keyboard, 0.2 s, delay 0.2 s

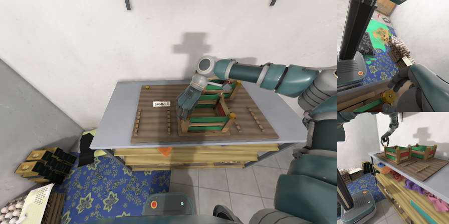R 80 424 324, -1 100 -1, -73 -1 -69, 31, tips 15 23 125, 24 70 126, 6 70 125, -10 40 66, -22 39 60. Base. Camera 1391, -2 78 63, 100 2 0

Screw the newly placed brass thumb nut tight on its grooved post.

> f1 q21
